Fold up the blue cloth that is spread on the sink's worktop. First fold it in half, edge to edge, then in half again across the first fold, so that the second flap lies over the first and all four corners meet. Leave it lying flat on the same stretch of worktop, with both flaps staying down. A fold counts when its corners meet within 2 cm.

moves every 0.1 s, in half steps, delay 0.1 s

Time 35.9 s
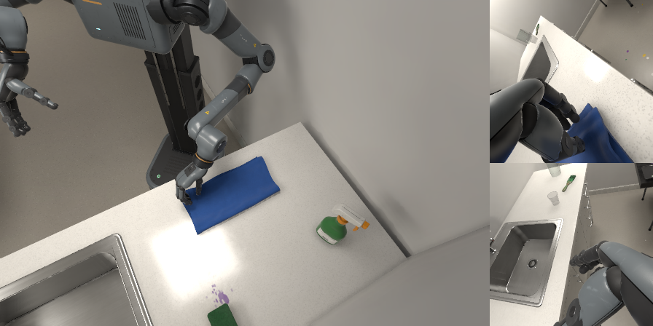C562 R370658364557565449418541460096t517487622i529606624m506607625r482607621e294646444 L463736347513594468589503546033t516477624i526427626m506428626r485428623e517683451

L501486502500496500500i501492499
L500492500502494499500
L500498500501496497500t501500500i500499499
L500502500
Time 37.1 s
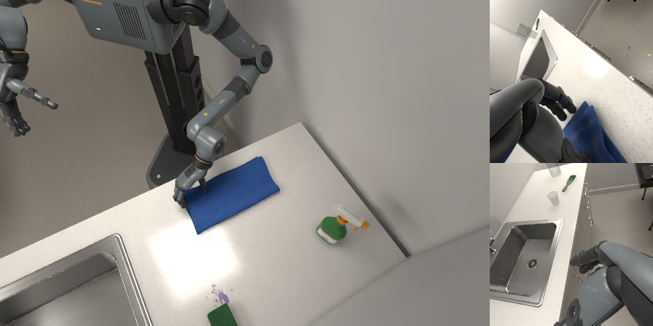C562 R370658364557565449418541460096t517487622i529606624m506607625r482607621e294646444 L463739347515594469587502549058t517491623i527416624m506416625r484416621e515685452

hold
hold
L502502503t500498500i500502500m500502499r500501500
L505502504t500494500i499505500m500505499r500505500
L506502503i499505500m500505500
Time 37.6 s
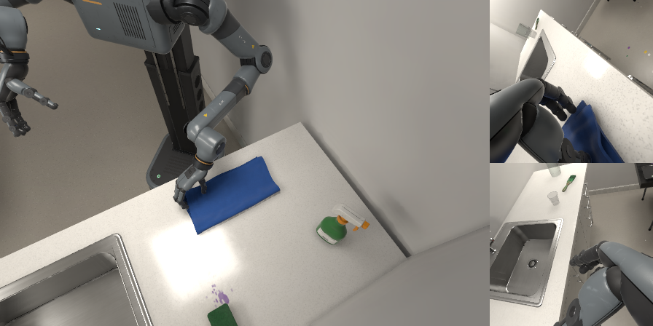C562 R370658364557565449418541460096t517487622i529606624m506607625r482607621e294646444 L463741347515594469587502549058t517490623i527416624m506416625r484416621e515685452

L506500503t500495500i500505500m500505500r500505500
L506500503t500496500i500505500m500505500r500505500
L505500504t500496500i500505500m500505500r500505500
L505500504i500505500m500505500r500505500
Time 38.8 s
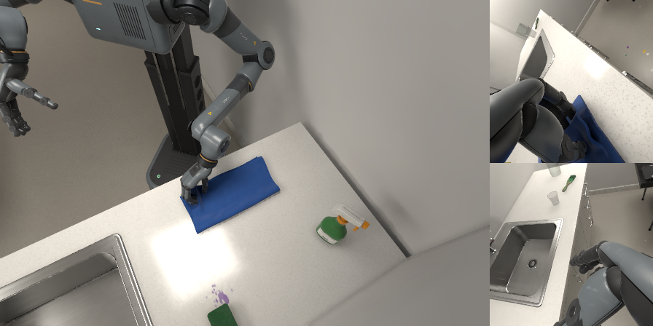C562 R370658365557565449418541460096t517487622i529606624m506607625r482607621e294646444 L466741349515594469587502549025t517476624i525433625m506435624r486435621e517683454

L504500502t500496500i500505500m500505500r500505500
L505500501t500496500i500505500m500505500r500505500
L504500502t500495500i500505500m500505500r500505500
L504500502t500495500i500505500m500505500r500506500
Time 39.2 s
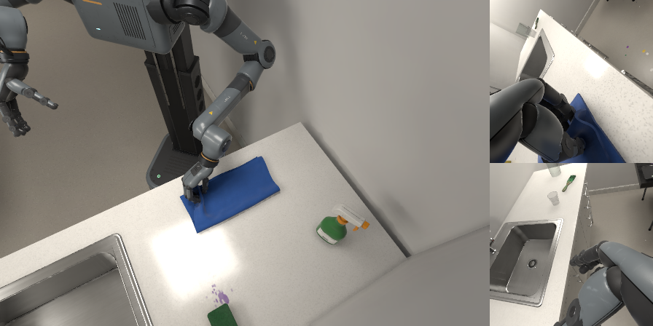C562 R370658365557565449418541460096t517487622i529606624m506607625r482607621e294646444 L467741350515594469587502549015t517471624i525439625m506441625r486441621e517682455

L504500502t500495500i500505500m500505500r501506500
L504500502t500495500i499505500m500505500r501506500
L504500502t500495500i499506500m500506500r501506500
Lt500494500i499506500m500506500
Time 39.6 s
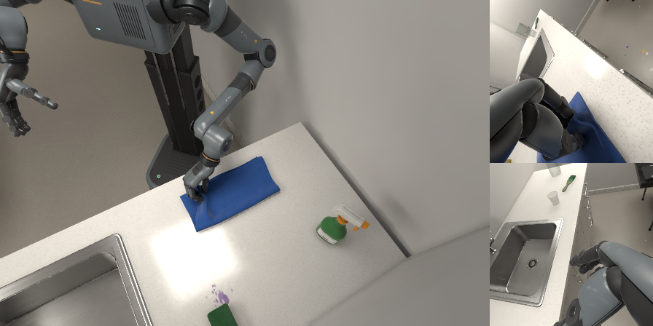C562 R370658365557565449418541460096t517487622i529606624m506607625r482607621e294646444 L468741350515594469587502549005t517466624i524444625m506446625r487448621e518682455

L503498501t500493499i499507498
L501488502t501488497i499507498m500505498
L501476502t502473490i499515494m500509495
L502462499t505462482i498523490m500513493e506494499
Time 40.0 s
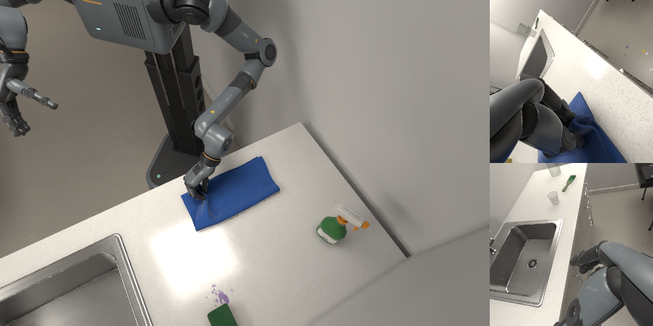C562 R370658364557565449418541460096t517487622i529606624m506607625r482607621e294646444 L469740351515594469587502549002t517466625i524447626m506449626r487452621e518681456

L502454496t506459479i498524488m500514492e507492496
L502468496i498524488e507494496
L501488497t506459479e502498496
hold
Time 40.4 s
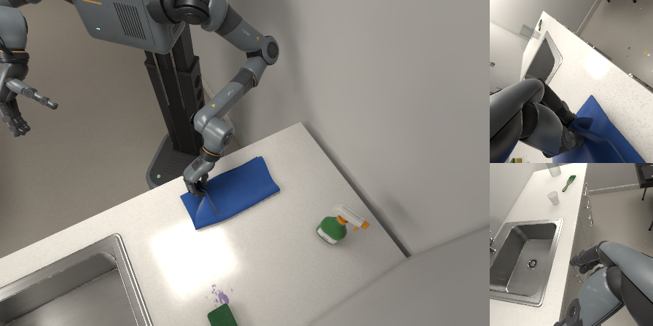C562 R370658365557565449418541460096t517487622i529606624m506607625r482607621e294646444 L469732350515594469587502549000t516465624i524448625m506449626r487452621e520679456

Lm500514492
hold
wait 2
L494508494
L491518489
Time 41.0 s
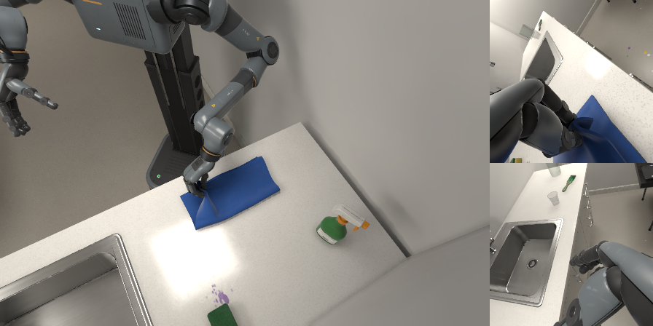C562 R370658365557565449418541460096t517487622i529606624m506607625r482607621e294646444 L469732350515594469587502549000t516464624i524448625m506449626r487452621e520679455

L493524488
L495526491
L499524498
L501520502
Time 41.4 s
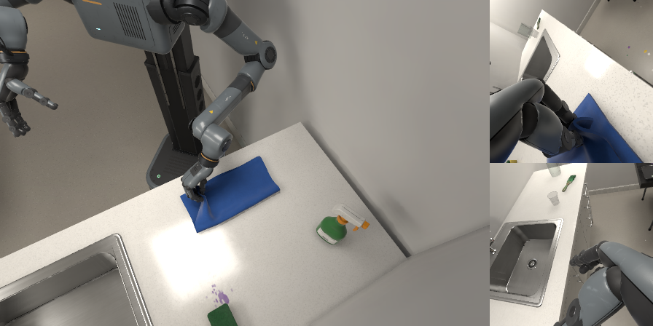C562 R370658364557565449418541460096t517487622i529606624m506607625r482607621e294646444 L467737348515594469587502549000t516464624i524448625m506449626r487452621e518682453

L501512502
hold
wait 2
Lt505464483i498520491m500510494r500498500
L501498502t502487494i500501498m500494498r499488501
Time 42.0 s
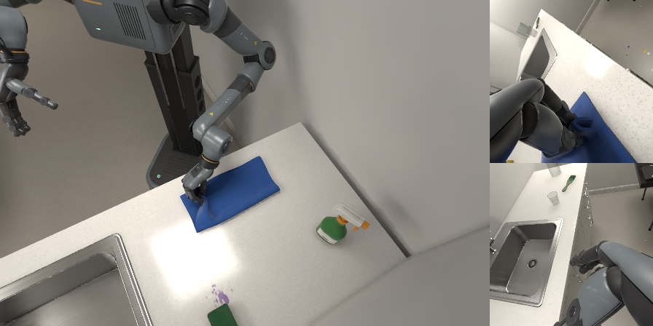C562 R370658364557565449418541460096t517487622i529606624m506607625r482607621e294646444 L468739348515594469587502549000t516464624i524448625m506449626r487452621e517682453

Lt500513499i502479500m500480500r498472501
Lt500524500i502476500m500472500r497470500
Lt501528500i503472499m500476499r498480499
Lt500516500i501485499r499491499
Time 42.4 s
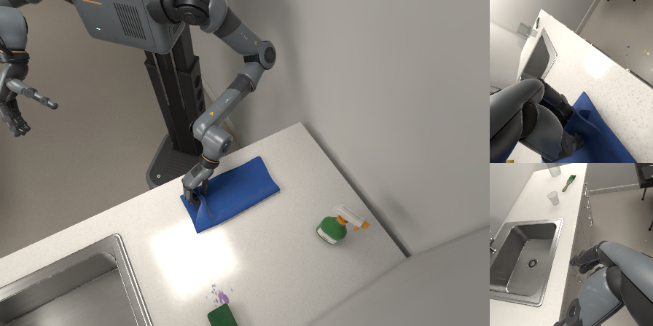C562 R370658365557565449418541460096t517487622i529606624m506607625r482607621e294646444 L468739348515594469587502549024t517473624i525433626m506432626r485428622e518682453

Li501494499m500496499r500497499
Lt499500500
Lt500499500i500501500
hold
L497500499
L496500498
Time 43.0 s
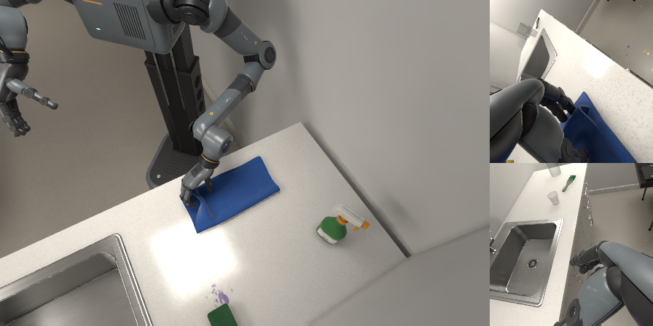C562 R370658365557565449418541460096t517487622i529606624m506607625r482607621e294646444 L468739348515594469587502549053t517488623i527419625m506419624r484419621e518682453

L492500495
L486500492
L477500488
L469500483
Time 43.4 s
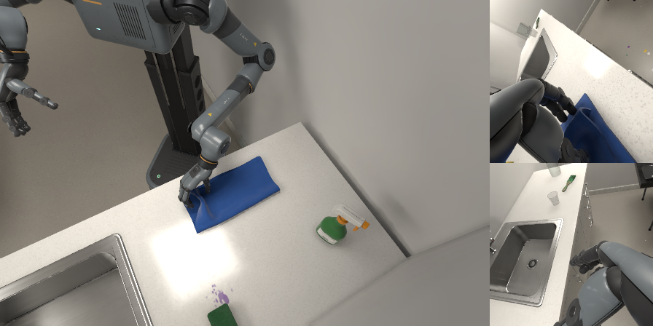C562 R370658365557565449418541460096t517487622i529606624m506607625r482607621e294646444 L466739347515594469587502549052t517488623i527419625m506419624r484419621e517683452

L462500479
L455500475
L454498474
L453498476
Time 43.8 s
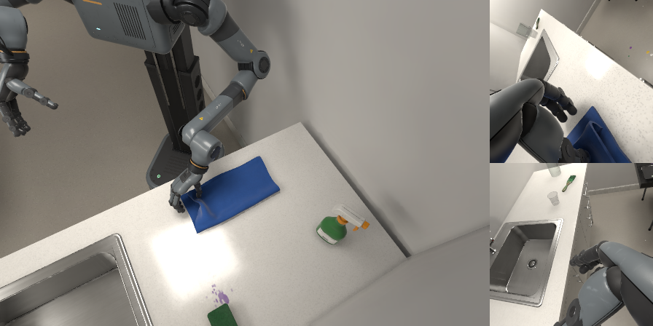C562 R370658365557565449418541460096t517487622i529606624m506607625r482607621e294646444 L458739343515594469587502549052t517488623i527419625m506419624r484419621e512687447

L463492480
L476480486
L499468491499500503500
L526456496496500505500
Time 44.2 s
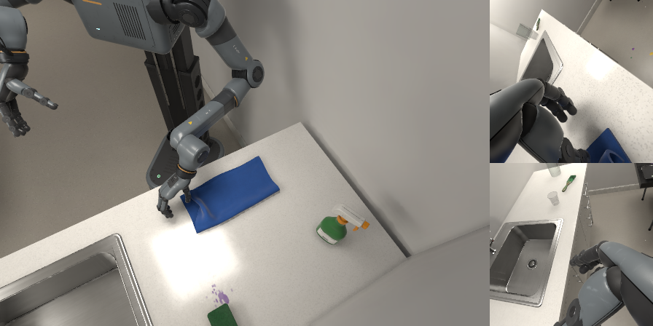C562 R370658364557565449418541460096t517487622i529606624m506607625r482607621e294646444 L450737338515594469587502549052t517488623i527419625m506419624r484419621e508690441

L548456499495500508500e533478520
L561468501494500510500e535472528
L561480501494500510500e535470528
L551490500495500508500e528476520
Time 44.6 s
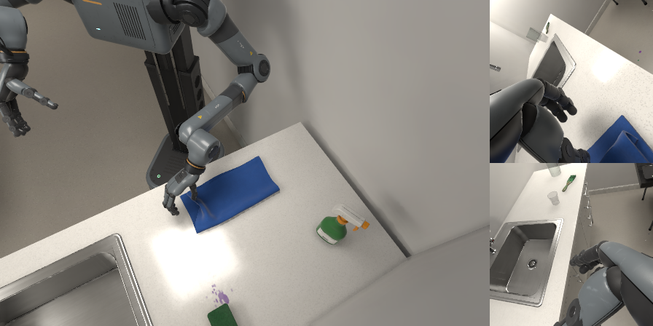C562 R370658365557565449418541460096t517487622i529606624m506607625r482607621e294646444 L459729338510594466587508549052t517488623i527419625m506419624r484419621e514686444

L532496500496500505500
hold
L502500499
hold
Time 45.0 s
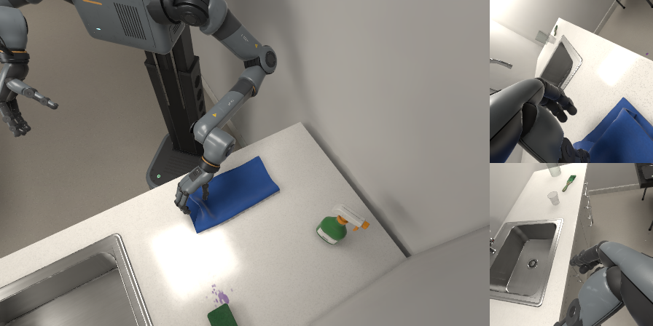C562 R370658364557565449418541460096t517487622i529606624m506607625r482607621e294646444 L466728337506593464586513549052t517488623i527419625m506419624r484419621e518683447

hold
L495508512504500495500
L494516525507500491500
L489530532507500489500
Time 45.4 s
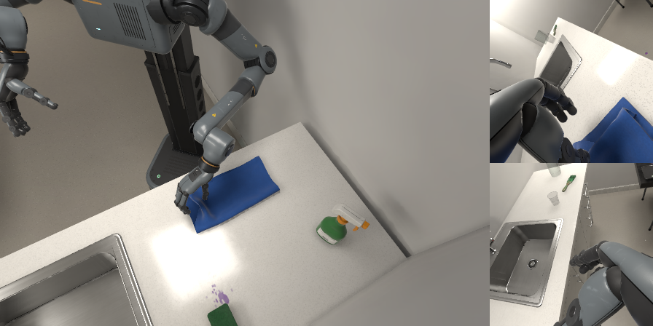C562 R370658364557565449418541460096t517487622i529606624m506607625r482607621e294646444 L466728338508593465587511549052t517488623i527419625m506419624r484419621e518683447

L487542533506500487500
L492544526506500490500
L496538514
L500528504502500499500
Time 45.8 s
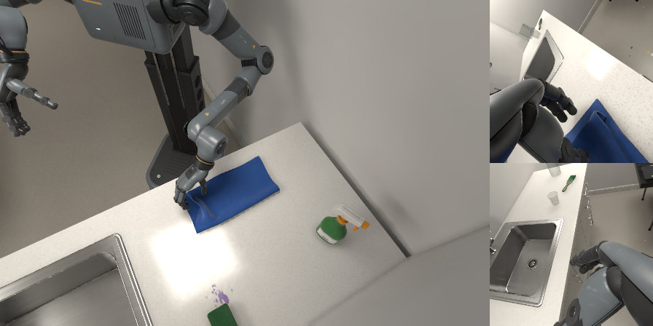C562 R370658365557565449418541460096t517487622i529606624m506607625r482607621e294646444 L464736345515594469587502549052t517488623i527419625m506419624r484419621e515685450

L501518502
L500508500
hold
hold
